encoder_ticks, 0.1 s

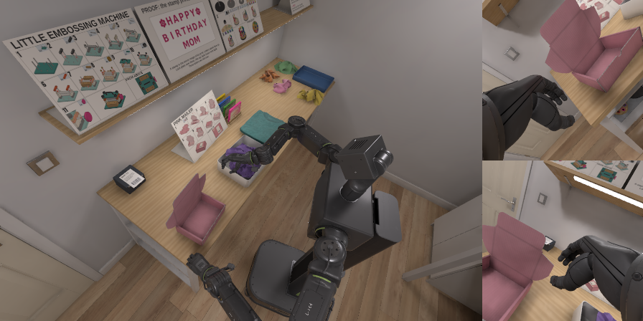R joints 77 48 -82 126 27 -68 94, 539 -80 289, 34 32 -89, 94 -6 34, 30, tips 13 18 104, 17 61 106, 3 61 106, -10 61 102, -23 63 92. L joints 71 83 -95 113 62 -21 20, 491 326 152, 19 -9 -98, -89 41 -21, 30, tips 12 -18 104, 18 -61 105, 3 -61 105, -11 -61 102, -23 -63 92. Torso joints 820. Base. Camera 348 552 1169, 13 -62 -77, -93 -34 12
2929,2594,1114,3477,2353,1270,3112,30,13,18,104,17,61,106,3,61,106,-10,61,102,-23,63,92,2857,2993,963,3332,2752,1814,2272,30,12,-18,104,18,-61,105,3,-61,105,-11,-61,102,-23,-63,92,820,0,0,2048

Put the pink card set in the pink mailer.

2928,2593,1114,3476,2353,1271,3112,30,13,18,104,17,61,106,3,61,106,-10,61,102,-23,63,92,2857,2992,963,3331,2753,1813,2272,31,12,-18,104,18,-61,105,3,-60,106,-11,-61,102,-23,-63,92,820,3,-63,2082
